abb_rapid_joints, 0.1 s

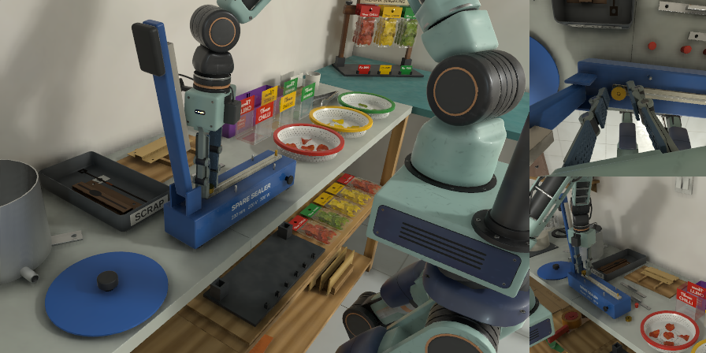R joints 21 39 55 119 -44 44 -137, 412 184 884, 1 5 -100, 32 -95 -5, 34. Torso joints 344. Base. Camera -65 735 1307, 47 -74 -49, -82 -57 7
MoveAbsJ [20.9,38.6,55.5,119.0,-43.6,43.7,-137.2], vmax, fine, tool0;
g_MoveTo 33.8;
Set_torso [343.6];
Set_base [0.0,0.0,0.0];

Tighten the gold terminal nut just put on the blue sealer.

MoveAbsJ [16.9,35.5,49.6,119.0,-37.5,41.0,-116.1], vmax, fine, tool0;
g_MoveTo 16.5;
Set_base [-0.1,-0.1,0.0];
